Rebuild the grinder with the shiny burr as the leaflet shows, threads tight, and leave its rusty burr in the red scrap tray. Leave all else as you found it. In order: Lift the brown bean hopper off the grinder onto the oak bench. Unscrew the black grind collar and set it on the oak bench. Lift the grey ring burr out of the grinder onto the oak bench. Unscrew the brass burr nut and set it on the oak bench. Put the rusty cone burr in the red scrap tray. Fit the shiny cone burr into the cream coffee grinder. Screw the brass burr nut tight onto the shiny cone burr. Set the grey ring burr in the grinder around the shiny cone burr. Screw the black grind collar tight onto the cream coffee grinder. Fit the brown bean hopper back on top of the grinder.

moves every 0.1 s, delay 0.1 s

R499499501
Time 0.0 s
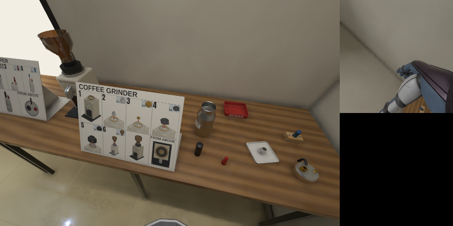C545 R601502269491510599599505509081t513490603i518589604m503590605r489590602l476588586e601540176 E525546

R499498501
R499493501e501495501
R498486502e501488501
R498479502e499480500
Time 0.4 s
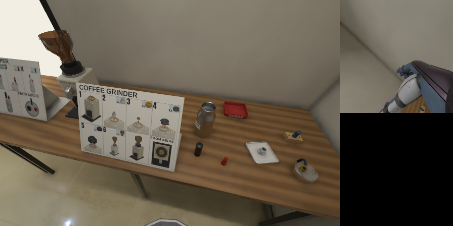C545 R601502269491510599599505509081t513490603i518589604m503590605r489590602l476588586e601540176 E525546

R499475502e496474497
R499476501e498476498
R499476501e501478500
R499476501e502478501
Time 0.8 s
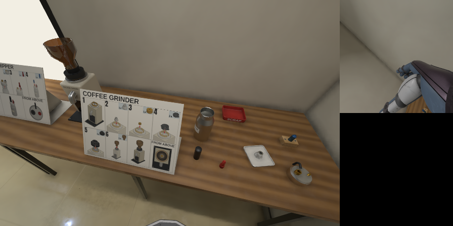C545 R601500269491510599599505509081t513490603i518589604m503590605r489590602l476588586e600538175 E525546

R499476501e502478502
R499475501e501478501
R499475502e501478501
R499477502e500478500
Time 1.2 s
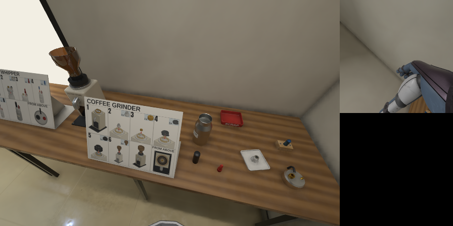C545 R601500269491510599599505509081t513490603i518589604m503590605r489590602l476588586e600539175 E525546

R498479502e502481501
R498478501e502481502
R499478501e502481502
R499478501e501480501
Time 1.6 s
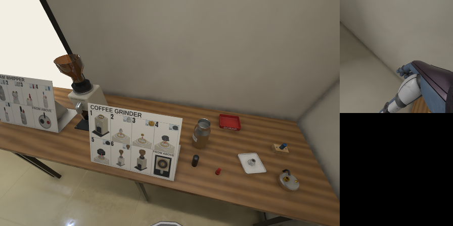C545 R601500269491510599599505509081t513490603i518589604m503590605r489590602l476588586e600539175 E525546

R499479501e502482501
R499483502e506488505
R499491502e506495505
hold
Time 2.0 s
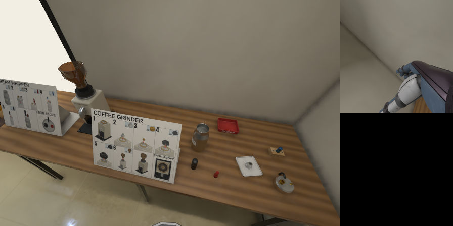C545 R601502269491510599599505509081t513490603i518589604m503590605r489590602l476588586e602540176 E525546

hold
hold
hold
hold
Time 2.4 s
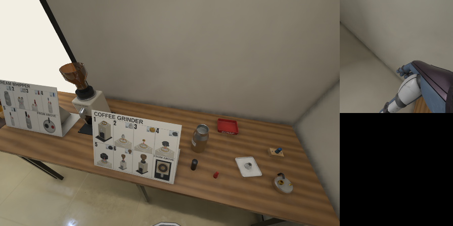C545 R601502269491510599599505509081t513490603i518589604m503590605r489590602l476588586e602540176 E525546

hold
R500500502
R502503503499500501500
R506506505499500502500e503506503
R509511507498500504500e505510504
R511515509498500505500e506512507
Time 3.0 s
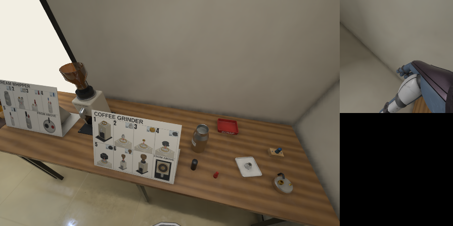C545 R603504270490511599599507509081t513490603i518589604m503590605r489590602l476588586e603542177 E525546

R512519513497500506500
R513523516496499506500
R513527520495499506500e510515513
R510529524494498506500e511516519
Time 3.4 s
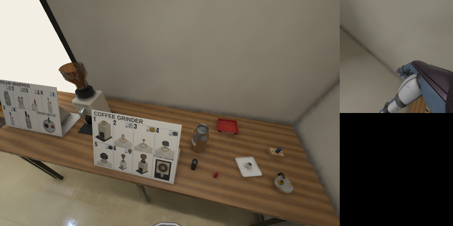C545 R608511274489513598599514509081t513490603i518589604m503590605r489590602l476588586e605545180 E525546

R507532528493497506500
R504535531491496505500e510512522
R499536534490495504500
R494536536489495503500
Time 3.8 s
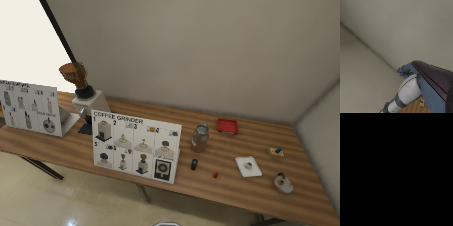C545 R611526285482523596596524512081t513490603i518589604m503590605r489590602l476588586e610554192 E525546

R490537538488494501500
R488535537487494498500
R485534535487494496500
R484532531487494494500e503485519
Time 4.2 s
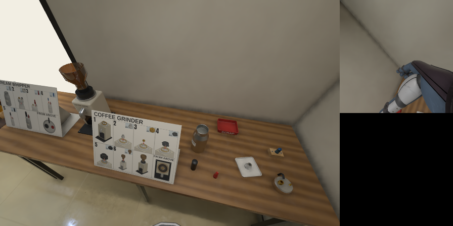C545 R608540298475536590595527515081t513490603i518589604m503590605r489590602l476588586e613561206 E525546

R485530527486495493500
R487527522486496492500
R489526520487496491500
R493522516488497489500
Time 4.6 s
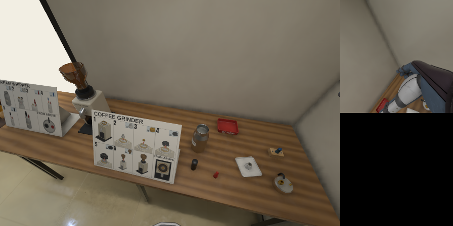C545 R603553309473555579596521518081t513490603i518589604m503590605r489590602l476588586e614557216 E525546

R495520511489498489500e495447499
R498516507490499489500e494446497
R502515503490500490500e493456500
R505513501491501491500e494473504
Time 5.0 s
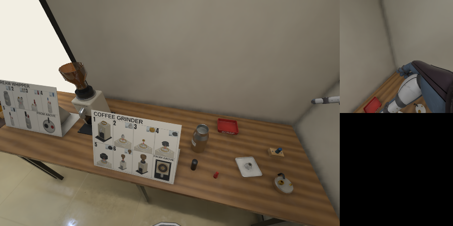C545 R601562314481571568598509519081t513490603i518589604m503590605r489590602l476588586e612540219 E525546

R504509502493501492500e496486507
R503506501495501494500e497491505
R501503500496500496500
R500501499
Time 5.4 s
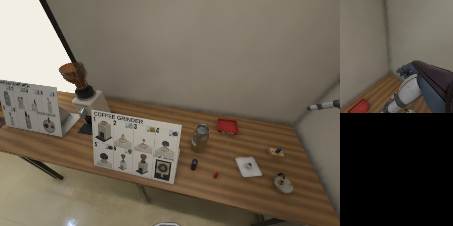C545 R603565315488578562598501517081t513490603i518589604m503590605r489590602l476588586e611535221 E525546

hold
R499500500
hold
hold
hold
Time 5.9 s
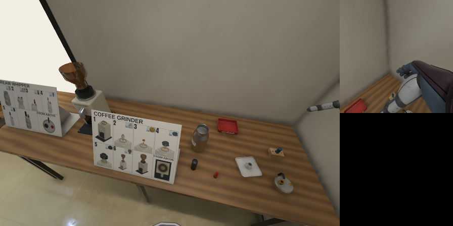C545 R603566315489579561598500518081t513490603i518589604m503590605r489590602l476588586e611535221 E525546

hold
R498499500
R497499500
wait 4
B500506503
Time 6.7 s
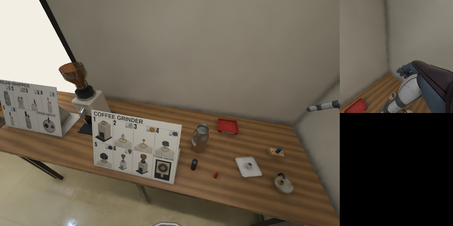C545 R603565315489579561598500518081t513490603i518589604m503590605r489590602l476588586e611535222 E525546

B500516509
B499529516
B499539522
B499548526
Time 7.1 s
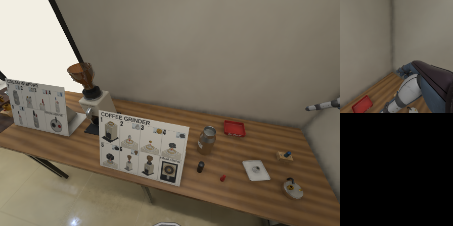C545 R602566315489579561598501518081t513490603i518589604m503590605r489590602l476588586e611535221 E525546

B499555530
B498561534
B497565536
B497566537
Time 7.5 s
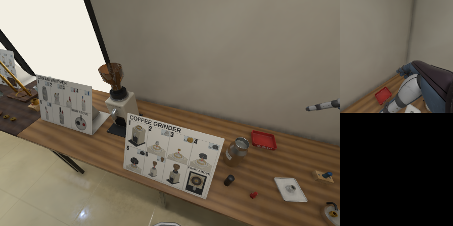C545 R603566315489579561598500518081t513490603i518589604m503590605r489590602l476588586e614535219 E525546

B498564536
B498561534
B498556530
B499548526
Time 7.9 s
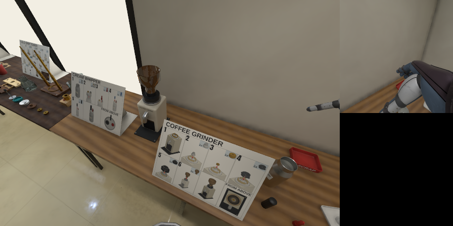C545 R603565314489579560598500518081t513490603i518589604m503590605r489590602l476588586e614535218 E525546

B499539522
B499529517
B500518510
B501508504
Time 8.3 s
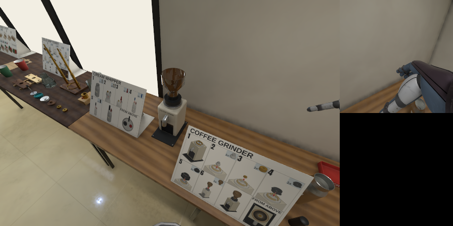C545 R604565314489579560598500518081t513490603i518589604m503590605r489590602l476588586e613535220 E525546

B502507504
B505515509
B508528516
B511539523
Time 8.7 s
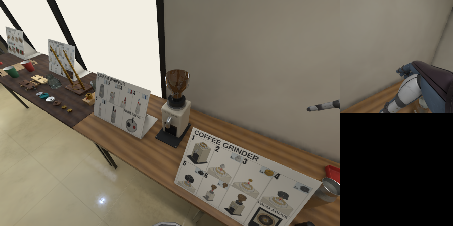C545 R603566315488578561598501518081t513490603i518589604m503590605r489590602l476588586e610536222 E525546

B513548528
B515555531
B516560534
B516562536
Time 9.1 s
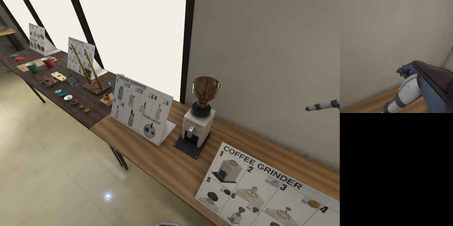C545 R603565315489579561598500518081t513490603i518589604m503590605r489590602l476588586e613535218 E525546

B516563536
B516561535
B515558533
B514553531
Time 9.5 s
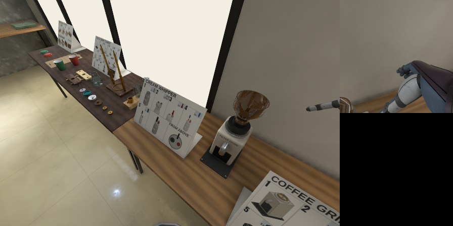C545 R603565314489579560598500518081t513490603i518589604m503590605r489590602l476588586e611535221 E525546

B512545526
B510535520
B507525514
B504514508
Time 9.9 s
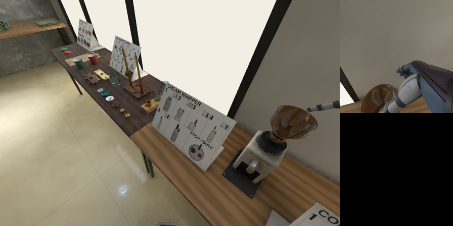C545 R603565314489579560598500518081t513490603i518589604m503590605r489590602l476588586e612535220 E525546

hold
hold
hold
hold
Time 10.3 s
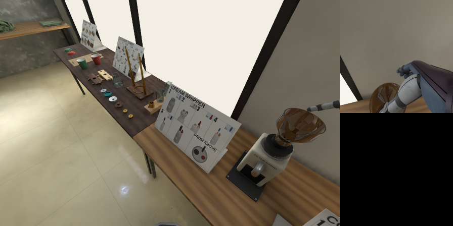C545 R603565314489579561598500518081t513490603i518589604m503590605r489590602l476588586e611535222 E525546

hold
R497499501 E499500
E484502
E456505
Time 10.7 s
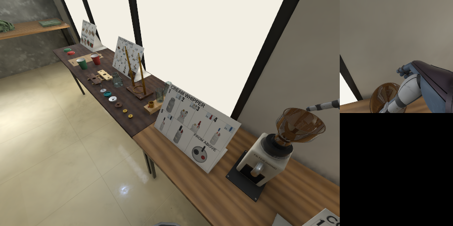C545 R603565315489579560598500518081t513490603i518589604m503590605r489590602l476588586e611535222 E525546

E421509
E392513
E375515
E376515
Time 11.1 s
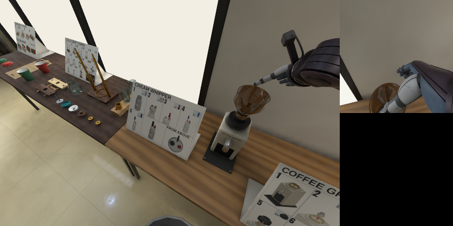C548 R568564345469579553587500550081t513490603i518589604m503590605r489590602l476588586e607534260 E505548

E392513
E424509
hold
hold
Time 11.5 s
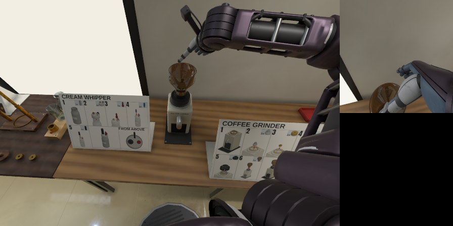C551 R512563364449579535558500582081t513490603i518589604m503590605r489590602l476588586e583533303 E480551

hold
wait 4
Rt500499500i500501500
Rt500494498i500507497m500504498r500502499
Rt499487493i500515492m500511494r500508496l500504497
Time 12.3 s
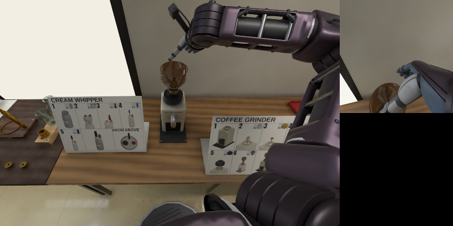C551 R507563364448579533555500584081t512489603i518589604m503590605r489590602l476588586e580533306 E478551

Rt500483488i500519487m500517489r500515491l499510492
Rt499485488m500516488r500516489l499513489
Ri500508492m500511491r500510492l498514487
Rt501496496r500507493
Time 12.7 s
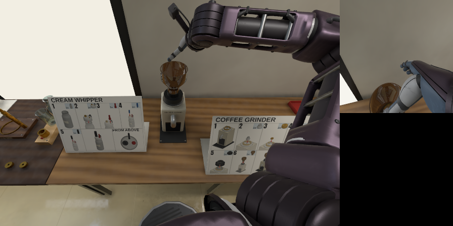C551 R507563364448579533555500584081t512471591i518608593m503607594r489606593l476597579e580533306 E478551

Rr500504496
Ri500501499l499503497
R499502499
R497507500
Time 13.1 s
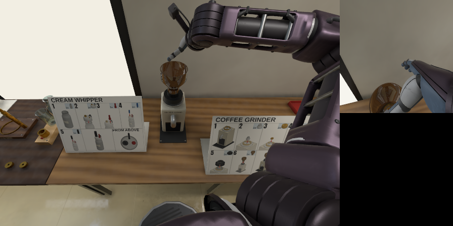C551 R507563364448579533555500584081t513469589i518610590m503611591r489611588l474604571e580533306 E478551

R495515501e496498502
R493524503e495500504
R492529504e494504506
R493530503
